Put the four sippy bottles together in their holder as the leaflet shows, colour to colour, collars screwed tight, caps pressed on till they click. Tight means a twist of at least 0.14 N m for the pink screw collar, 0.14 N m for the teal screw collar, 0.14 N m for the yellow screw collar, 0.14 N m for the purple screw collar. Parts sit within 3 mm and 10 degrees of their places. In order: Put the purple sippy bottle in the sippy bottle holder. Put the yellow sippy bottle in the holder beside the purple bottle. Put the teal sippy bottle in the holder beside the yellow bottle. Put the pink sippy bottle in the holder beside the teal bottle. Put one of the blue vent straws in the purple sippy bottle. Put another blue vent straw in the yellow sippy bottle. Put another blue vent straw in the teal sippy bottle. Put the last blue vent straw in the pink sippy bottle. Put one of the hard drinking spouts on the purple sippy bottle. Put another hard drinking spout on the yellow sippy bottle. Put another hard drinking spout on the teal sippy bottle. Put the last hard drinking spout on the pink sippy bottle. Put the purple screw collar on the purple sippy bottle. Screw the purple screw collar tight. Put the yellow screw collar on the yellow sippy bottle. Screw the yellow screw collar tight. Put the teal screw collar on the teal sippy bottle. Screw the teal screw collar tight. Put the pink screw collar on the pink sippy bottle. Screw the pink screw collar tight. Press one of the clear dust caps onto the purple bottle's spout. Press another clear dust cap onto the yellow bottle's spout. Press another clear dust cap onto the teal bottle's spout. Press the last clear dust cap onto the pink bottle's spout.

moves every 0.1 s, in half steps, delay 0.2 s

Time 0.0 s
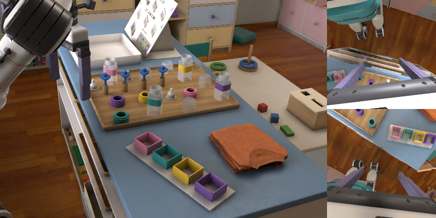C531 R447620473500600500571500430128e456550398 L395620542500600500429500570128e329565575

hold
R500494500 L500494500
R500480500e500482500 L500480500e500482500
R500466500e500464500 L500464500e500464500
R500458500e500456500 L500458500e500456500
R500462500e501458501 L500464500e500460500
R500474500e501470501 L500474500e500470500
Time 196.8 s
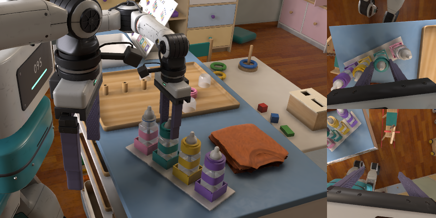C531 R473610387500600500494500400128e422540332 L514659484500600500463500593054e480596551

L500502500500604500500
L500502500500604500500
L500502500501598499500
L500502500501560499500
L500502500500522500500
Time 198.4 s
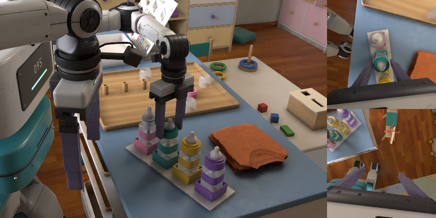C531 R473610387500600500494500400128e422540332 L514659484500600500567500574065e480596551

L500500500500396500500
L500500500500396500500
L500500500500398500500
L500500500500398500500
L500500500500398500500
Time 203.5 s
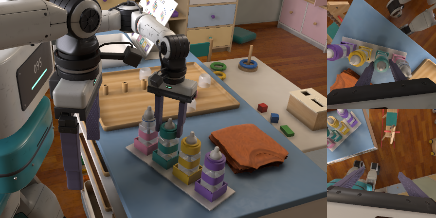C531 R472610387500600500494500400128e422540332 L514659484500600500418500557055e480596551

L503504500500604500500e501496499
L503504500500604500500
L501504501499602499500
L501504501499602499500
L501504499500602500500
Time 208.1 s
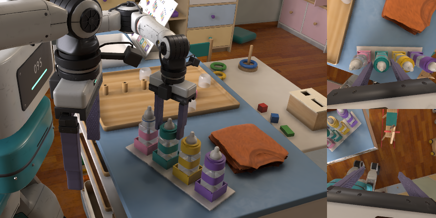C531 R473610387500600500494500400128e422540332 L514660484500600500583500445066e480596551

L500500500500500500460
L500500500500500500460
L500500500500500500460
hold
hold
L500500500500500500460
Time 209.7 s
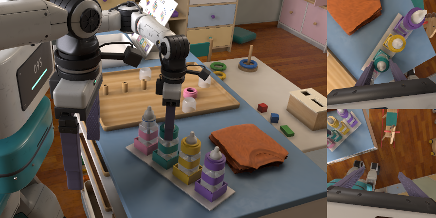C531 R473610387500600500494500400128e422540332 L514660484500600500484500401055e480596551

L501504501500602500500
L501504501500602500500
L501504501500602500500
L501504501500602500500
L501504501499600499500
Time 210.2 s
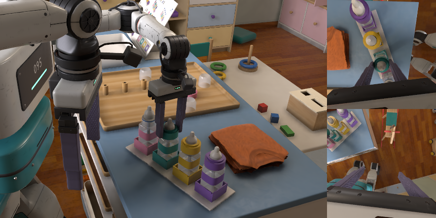C531 R472610387500600500494500400128e422540332 L514660484499600500410499456055e480596551

L501504501499600499500
L501504501501602499500
L501504501501602499500e501494499
L501504501500602500500
L501504501500602500500
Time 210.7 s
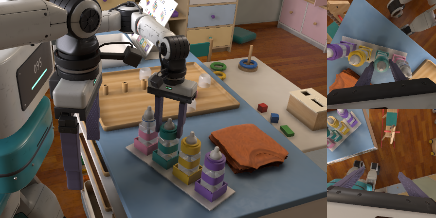C531 R472610387500600500494500400128e422540332 L514660484500600500412500548055e480596551

L501504501500602500500
L501504501500602500500
L501504501500602500500
L501504501500602500500
L501504501500594500500
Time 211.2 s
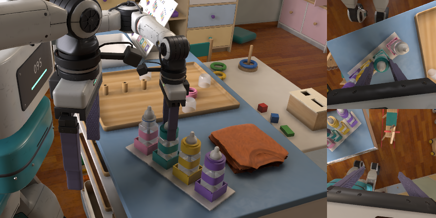C531 R472610387500600500494500400128e422540332 L514660484500600500490500599055e480596551

L503504500500560500500
hold
L500502500
hold
L500502500500500500500
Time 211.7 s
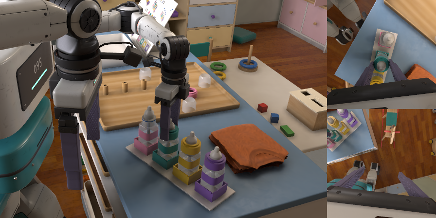C531 R472610387500600500494500400128e422540332 L514660484500600500542500591055e480596551

L500502500500482500500e501492499
L501502501500466500511
L501502501500474500500
hold
hold
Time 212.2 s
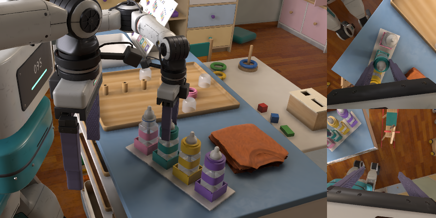C531 R473610387500600500494500400128e422540332 L515660484500600500528500596056e480595551

hold
hold
L500468500
L500436503500498500500
L506418521500490500500
L510420543500480500503
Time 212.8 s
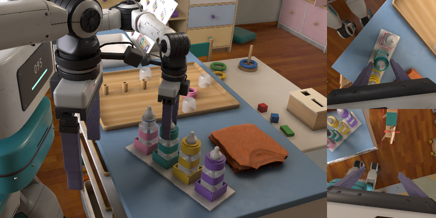C531 R473610387500600500494500400128e422540332 L515656484500600500527500596066e480595551

L514442563500470500500
L516468576500464500500
L519488581500462500500
L519496581501462501500
L519500581501462501500
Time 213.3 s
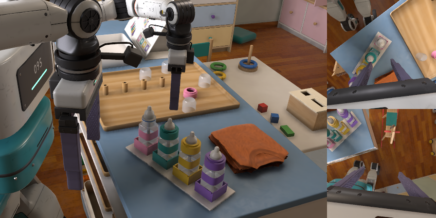C531 R473610387500600500494500400128e422540332 L518641499500600500502500600069e474588557

L519500578500464500500
L518500580500464500500
L519500581500462500500e472496523
L519500581501462499500
L519500581503462500500
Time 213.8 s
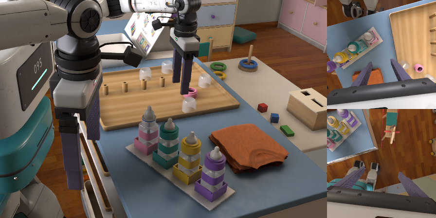C531 R473610387500600500494500400128e422540332 L523640524500600499464501593069e464589567

L518500580503464500500
L518502580500464500500
L519504581500462500500
L521508582501462499500
L519520584501464499500
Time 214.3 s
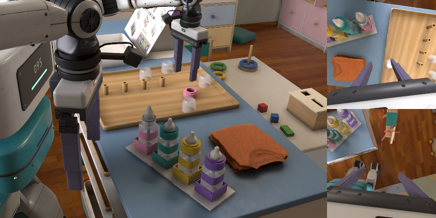C531 R473610387500600500494500400128e422540332 L528641543499600499436500577069e460589570

L521532588501464499500
L522546589501464499500
L521556588503464500500
L521564585503466500500
L521568582501470499500
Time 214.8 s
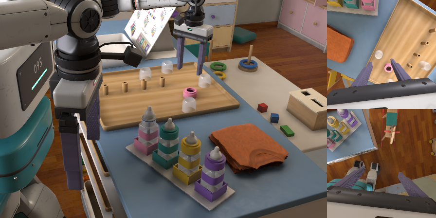C531 R473610387500600500494500400128e422540332 L534651569499600500412500548069e460592570

L520572580501472499500
L519572575501474499500
L517564563501478499500
L516552551501484499500
L512534532503490500500
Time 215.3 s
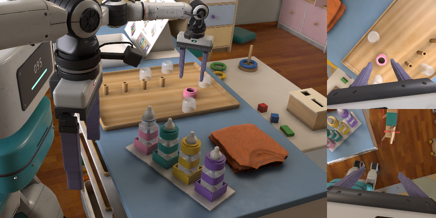C531 R473610387500600500494500400128e422540332 L538668589499600499403499525069e466597565

hold
hold
hold
L499510483501500499500
L494522468
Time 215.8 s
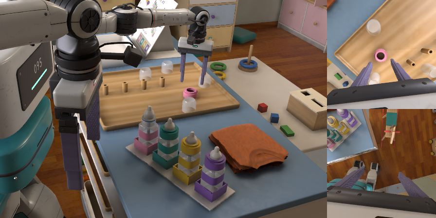C531 R473610387500600500494500400128e422540332 L539673594499600500402499519069e475600556

L491536474
L498546485
L501544493
L500532497
L500516500
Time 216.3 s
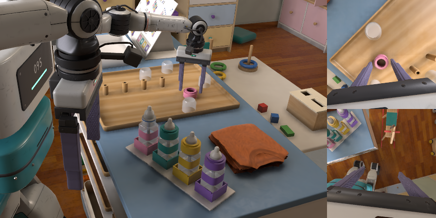C531 R473610387500600500494500400128e422540332 L538682589500600501402500518069e469603563

hold
L500500500
L500500500500500500460
L500500500500500500460
L500500500500500500460
hold
L500500500500500500460
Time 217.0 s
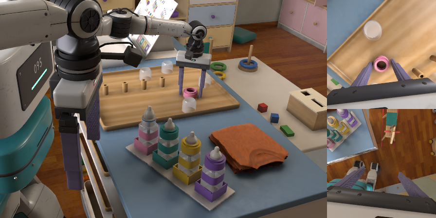C531 R473610387500600500494500400128e422540332 L538685589500600500402500518069e469605562

L500500500500500500490
L500500500500500500490
L500500500500500500490
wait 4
L497470497
L494442489500496500500
L481434470500486500500
L466442448499478501500e443464546
